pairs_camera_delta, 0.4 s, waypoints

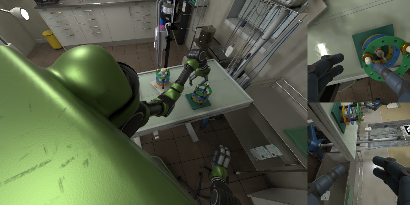R 341 251 570, 46 -64 62, 8 -67 -74, 49, tips 0 -34 145, 12 33 146, -12 33 146. L 316 -142 820, -1 53 85, 100 8 -4, 53, tips 0 36 146, 12 -35 147, -12 -35 146. Base. Head 52 57. Camera 812, 0 -55 -84

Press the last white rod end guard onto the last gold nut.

R: position x=-1 y=-1 z=+0 thumb thumb_x=+0 thumb_y=+0 thumb_z=+0 index index_x=+0 index_y=-1 index_z=+0 middle middle_x=+0 middle_y=-1 middle_z=+0 | L: position x=-21 y=+1 z=+5 rotation rx=-0.6 ry=+0.3 rz=-0.2 thumb thumb_x=+0 thumb_y=+0 thumb_z=+0 index index_x=+0 index_y=+0 index_z=+0 middle middle_x=+0 middle_y=+0 middle_z=+0 | base forward=+0 left=+0 turn_left=+0.0
